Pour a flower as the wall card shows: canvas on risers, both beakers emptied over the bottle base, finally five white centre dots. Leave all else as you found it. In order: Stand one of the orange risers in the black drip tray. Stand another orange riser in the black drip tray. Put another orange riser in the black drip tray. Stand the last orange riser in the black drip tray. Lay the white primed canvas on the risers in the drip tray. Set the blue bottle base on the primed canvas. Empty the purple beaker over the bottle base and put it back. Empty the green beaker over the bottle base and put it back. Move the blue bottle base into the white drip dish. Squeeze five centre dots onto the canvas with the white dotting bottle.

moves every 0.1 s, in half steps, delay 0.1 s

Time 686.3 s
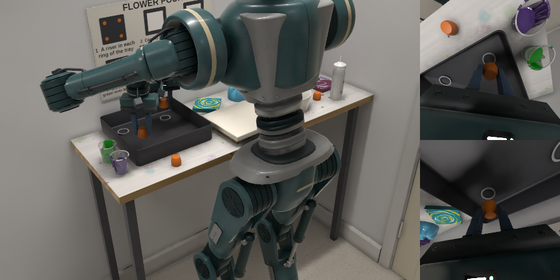C530 R453673613491592539403500477030e526598609 L442674554500600496400500510031e410605489

R499546507 L504556498
R499534504 L502540504
R497522500 L499526507
R498518499 L499518507
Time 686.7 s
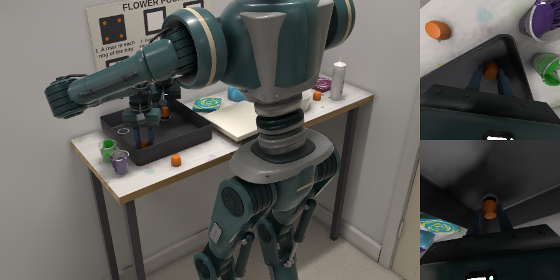C530 R453682614491592539403500477030e526602607 L443684553500600496400500510031e411609490

R500516500 L500516503
R502512501 L500510500
R501504498
hold
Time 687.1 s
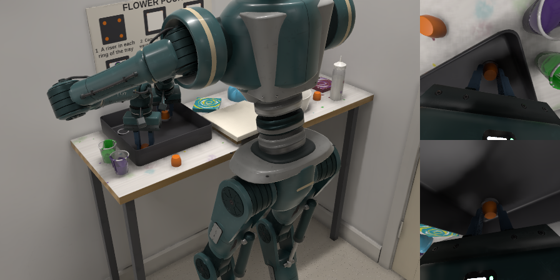C530 R452685614491592539403500477030e525604606 L443687554500600497400500510031e412610491

hold
L500500500
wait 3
R500502500500500500516 L500500500500500500515
hold
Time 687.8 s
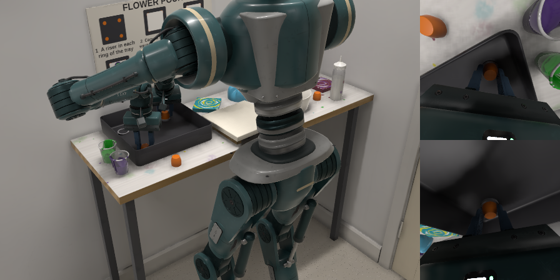C530 R452685614491592539403500477030e525604606 L443687554500600497400500510031e412610491

hold
hold
hold
hold
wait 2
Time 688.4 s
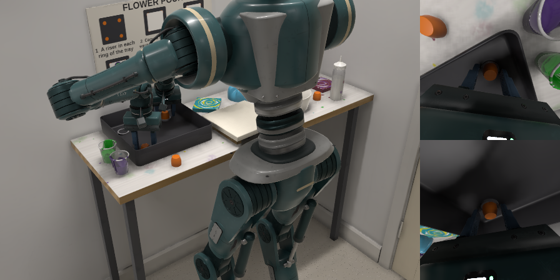C530 R452685614491592539403500477046e525604606 L443687554500600497400500510046e412610491

hold
R498500499
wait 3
R500474500 L500488500
R500444500 L500472500
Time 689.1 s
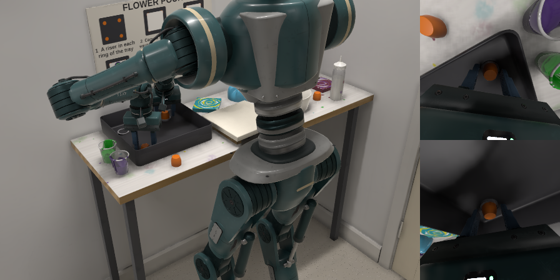C530 R452685614491592539403500477046e525604606 L443687554500600497400500510046e412610491

R500412503 L500452500
R503396500 L501440498497498500500
R516410500500504500500 L505432497497490500500
R535438499498508499508e525456529 L511430494496482499500
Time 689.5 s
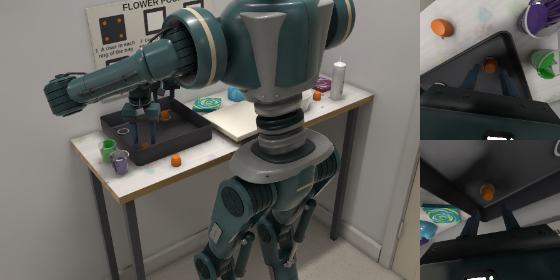C530 R453665614491592539403500477046e528593613 L443676554500600496400500508046e410605490

R571460500500522500500 L522442484493470499500
R602472501500534500500 L532456478490460499500
R621484507500540500500 L540478471489454498500
R630492512501542498500 L543496468489450498508
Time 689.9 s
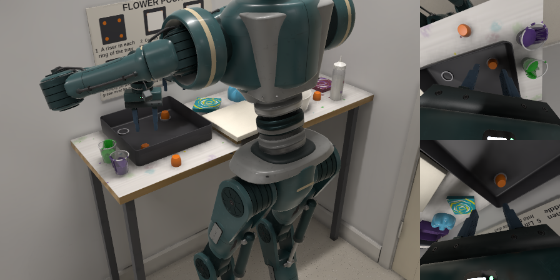C530 R466657614496592540400499491054e536588619 L447665551501600492401500488046e409603491

R630500515501542498500 L547510464487450497500
R629504519501542498500e588498533 L548518465488450495500
R631508523501542498500e590496527 L550522469490450494500
R630510527501542498500 L548520472492454493500
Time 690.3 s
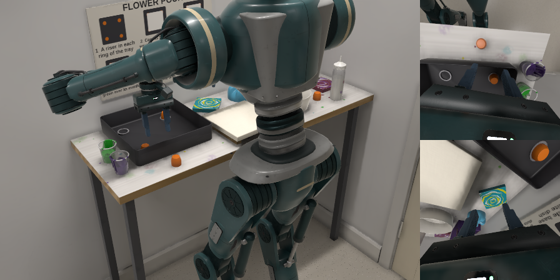C530 R494656617508591540402499522054e555587628 L457666544508598485412500453054e410606490

R628510529500542497500 L540514479494466495500
R629512532500540497500 L529506488495476496500
R626512535500540497500 L517502496
R623512538501540498500
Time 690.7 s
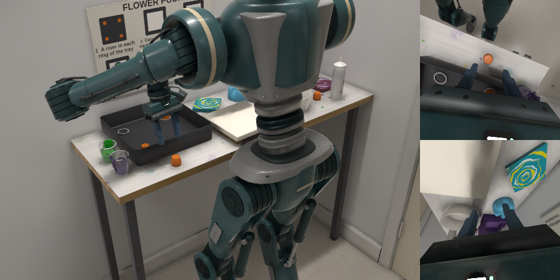C530 R521658623521591536413500550054e577587631 L466669539516597483427500431054e412610489

R622512539501538498500 L500500500500500500500
R619512539501536498500e606490475
R618514541500536497500
R618514544501536498500
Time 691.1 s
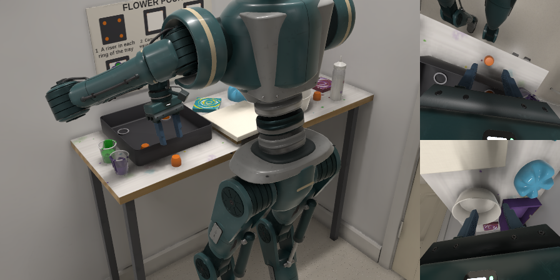C530 R548661632531591529431500572054e601586628 L466669539516597483428500430054e412610489

R620516545501534498500
R617518542500532500500
R617520542500532497500
R612522541501528498500 L500500500
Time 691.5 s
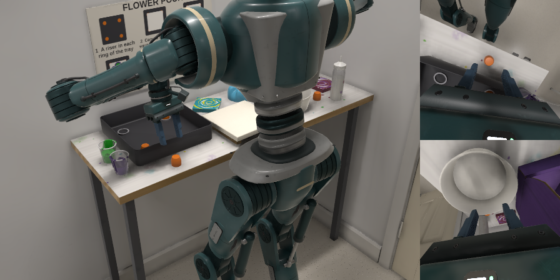C530 R577665643538590519455500589054e625585616 L466669539516597483428500430054e412610489

R592520532501520498500
R565516519500512500500
R532510509
hold
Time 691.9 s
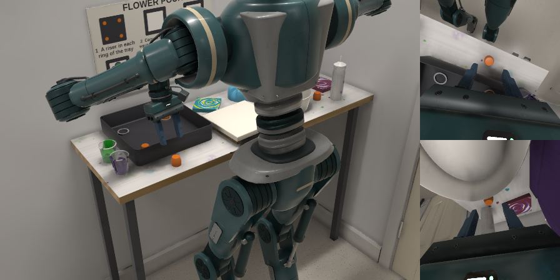C530 R593669649541590514466500594054e631585611 L466669539516597483428500430054e412610489

R500500500
hold
R502502501 L501504498
R509518502 L503520497
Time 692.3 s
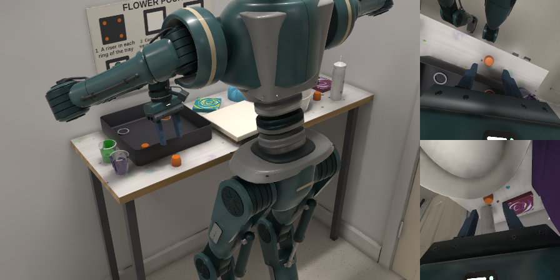C530 R595669649541590514467500594054e632585610 L466669539516597483428500430054e412610489

R517534504 L507538495
R527546505 L509550492
R530554505 L511556491
R524552505 L509554492
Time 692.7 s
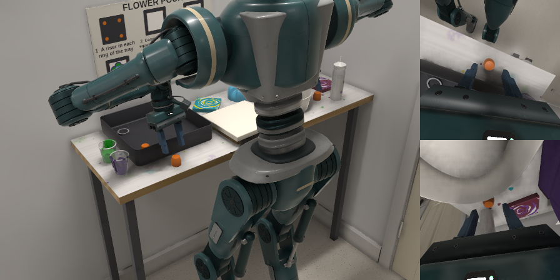C530 R600679650541590514467500594054e631587610 L468679538516597483428500430054e414614488

R515544505 L505546497
R509534502e487504512 L501532498
R503524500 L501522498
R499510502 L500512500
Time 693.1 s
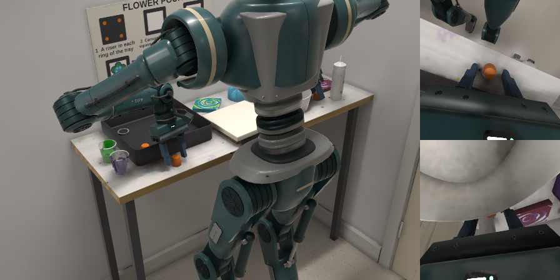C530 R602686651541590514467500594054e628588613 L469687537516597483428500430054e415617488

hold
hold
R500500500
L500500500500500500472
R500496500
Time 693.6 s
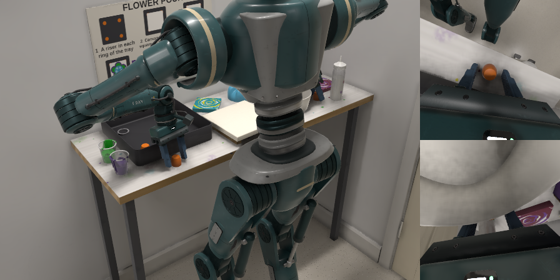C530 R602687651541590514467500594054e628588613 L469687537516597483428500430054e415618488

R498494499500500500472
R498494499
hold
hold
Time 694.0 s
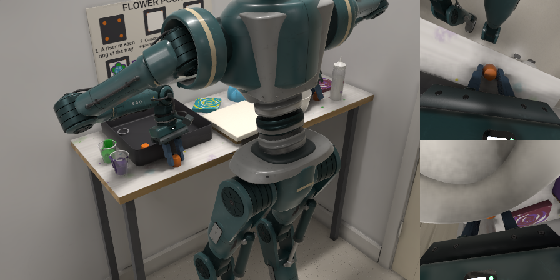C530 R602686651541590514467500594038e629588613 L469687537516597483428500430031e415618488

hold
hold
hold
R500500500500500500495
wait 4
R500476500 L500484500
R500448500 L500466500
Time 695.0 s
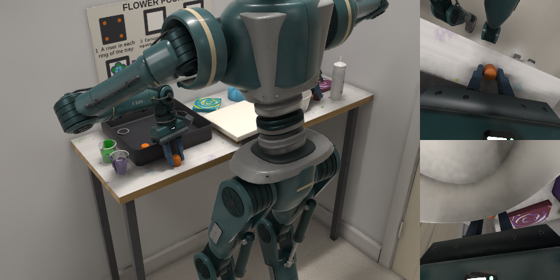C530 R602684651541590514467500594030e629587612 L469686537516597483428500430031e415617488

R495420496500504500500 L499452502500496500500
R485404490501508498500 L496444502500490500500
R460410473501514498500 L488434511500478500500
R434424454498520499500 L478426523500466500500
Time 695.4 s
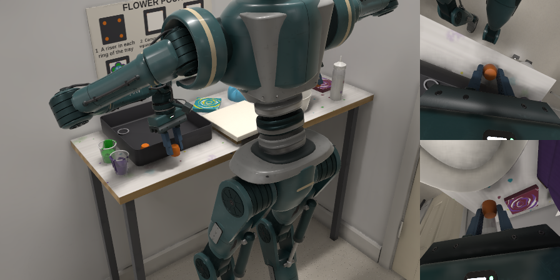C530 R599668649541590513470499595030e634584607 L468676537517597484432500426031e414614488

R412444443498520499500 L463432537498456499500
R402462436500520500500 L453446549498450499500
R397474435500520500500e429496558 L445462555500446500500
R395482435500520500500 L442476558500446500500
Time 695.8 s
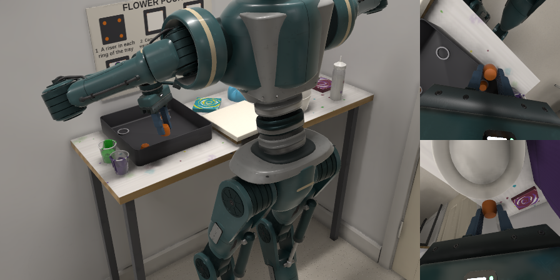C530 R581657636543590507485500599030e628584613 L460663546522597490461499408031e411608486

R395486438500518500500 L438490560500446500500
R393492437500518500500 L435498563503446500500
R392494438500518500500 L434504564503446500500
R392496438499518502500 L434510564502446501500e500498521
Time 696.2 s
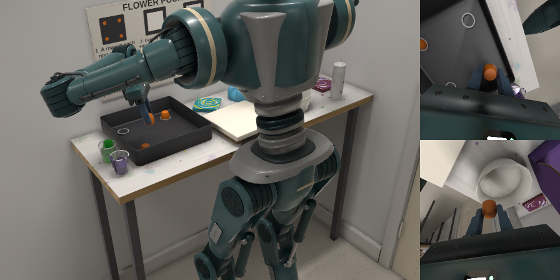C530 R555654621544590501500499600030e603585627 L445661561524597501505500400031e410606488

R392498441499516502500 L433516566502448501500
R391500443500516500500e384510518 L433520566500448500500
R391504443500516500500e380514507 L432522563500450500500
R388504446502516501500e385512499 L432524563502450501500
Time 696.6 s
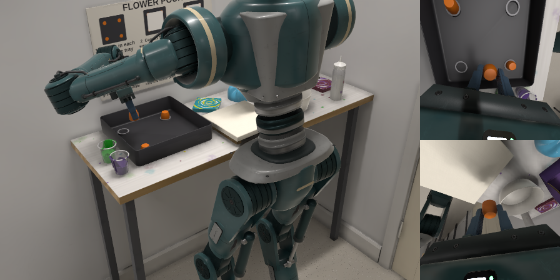C530 R534653609544590496510500599030e585587631 L432664574523597509539499408031e411607493

R391508446500514503500 L438526560500456503500
R390510447500514503500 L444524552500462503500
R390516447500514500500 L458518540502472501500
R388520449500514500500 L471514528502482501500
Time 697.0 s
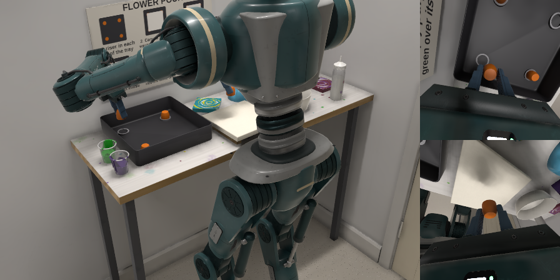C530 R508656596544589490523500597030e554593627 L419670586518597515567499426031e413610503

R390526450502514501500 L485508514502492501500
R393534453500512503500e404520443
R397544454500512503500
R403552459502510501500
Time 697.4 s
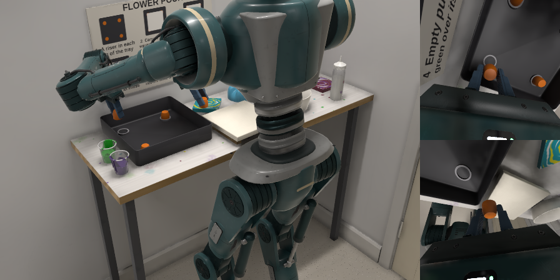C530 R487661586543589486531500595030e537596618 L417671588517597517569500428031e414610505

R427550469502508501500
R452540479
R477524493500502503500
hold
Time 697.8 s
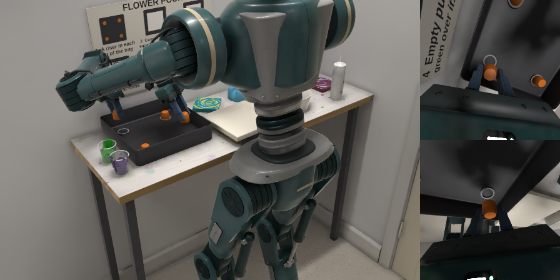C530 R473670579542589484536500593030e522602604 L417671588517597517569500428031e414610504

R500502503
hold
R503502500 L502502501
R511518494 L508520507
R520534489 L512542513
